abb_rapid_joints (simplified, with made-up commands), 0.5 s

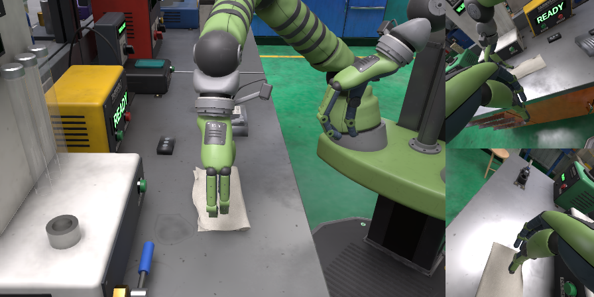R joints 13 39 38 82 -40 49 -5, 705 -124 60, -12 -9 -99, 78 61 -15, 34, tips 15 17 147, 23 65 144, 6 65 144. L joints -24 9 18 118 -39 34 31, 465 -27 144, 0 0 -100, -84 55 0, 22, tips 15 -22 147, 23 -59 144, 6 -59 144. Torso joints 320. Camera 1117 272 503, -62 -59 -51, -70 72 2
T_ROB_R: MoveAbsJ [12.6,39.5,38.3,81.9,-40.5,49.5,-5.0], v10, fine, tool0;
T_ROB_R: g_MoveTo 33.6;
T_ROB_R: Set_thumb [14.5,16.6,146.7];
T_ROB_R: Set_index [22.6,65.1,144.3];
T_ROB_R: Set_middle [6.3,65.4,143.7];
T_ROB_L: MoveAbsJ [-24.2,9.3,17.9,117.8,-38.8,34.3,31.4], v10, fine, tool0;
T_ROB_L: g_MoveTo 21.7;
T_ROB_L: Set_thumb [14.7,-22.4,146.5];
T_ROB_L: Set_index [23.2,-58.9,143.6];
T_ROB_L: Set_middle [6.1,-59.3,143.7];
Set_torso [319.9];

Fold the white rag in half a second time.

T_ROB_R: MoveAbsJ [11.8,44.5,41.7,75.9,-39.0,54.5,-16.4], v50, fine, tool0;
T_ROB_R: g_MoveTo 33.8;
T_ROB_R: Set_thumb [14.6,16.5,146.8];
T_ROB_R: Set_index [22.6,65.2,144.3];
T_ROB_R: Set_middle [6.3,65.5,143.7];
T_ROB_L: MoveAbsJ [-24.2,9.4,17.9,117.7,-38.6,34.5,31.2], v10, fine, tool0;
T_ROB_L: Set_thumb [14.8,-22.2,146.8];
T_ROB_L: Set_index [23.2,-59.0,143.6];
T_ROB_L: Set_middle [6.1,-59.7,144.1];
